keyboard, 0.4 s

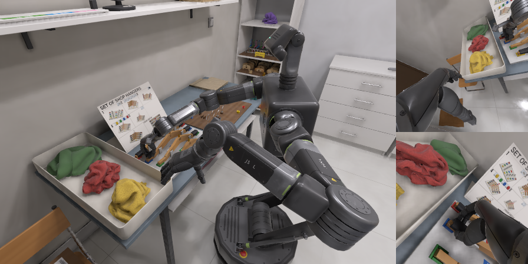R -258 743 877, 0 100 1, -90 0 44, 21, tips 15 27 124, 24 64 125, 7 62 125, -10 43 56, -22 42 51. L -43 512 482, 0 100 0, 99 0 -16, 96, tips 15 12 123, 21 -106 124, 4 -106 125, -13 -107 122, -28 -104 102. Base. Camera 806, 0 57 82, 100 0 0

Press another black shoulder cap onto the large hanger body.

R> f9 x15
